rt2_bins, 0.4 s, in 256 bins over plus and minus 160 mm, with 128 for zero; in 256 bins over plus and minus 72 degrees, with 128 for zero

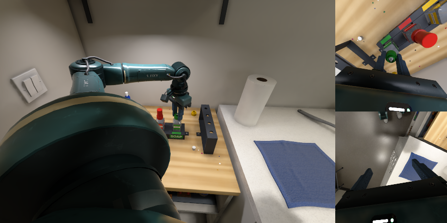R 401 -112 1240, 0 0 -100, 0 100 0, 110. L 370 499 996, 0 1 -100, -8 100 1, 29. Base. Head 60 38. Camera 72 74 1418, 40 68 -61, 87 -50 0

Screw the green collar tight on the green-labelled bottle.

0 128 128 128 128 128 128 0 128 128 128 128 128 126 153 128 128 128 128 128
